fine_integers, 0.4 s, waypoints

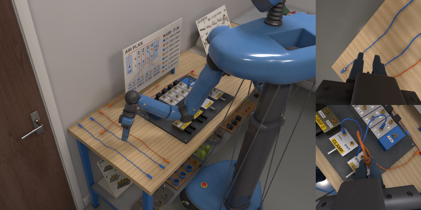R 345 9 181, 20 55 -81, 97 0 24, 11. L 99 692 117, -28 30 -91, 82 -43 -39, 23. Base. Camera -943 926 1279, 70 -28 -66, -35 -93 2
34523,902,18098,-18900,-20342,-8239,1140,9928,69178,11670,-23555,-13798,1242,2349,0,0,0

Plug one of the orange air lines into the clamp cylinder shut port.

31189,9576,18277,-16726,-17027,-8426,18,9925,69182,11665,-23582,-13784,1219,2349,-6,1,1
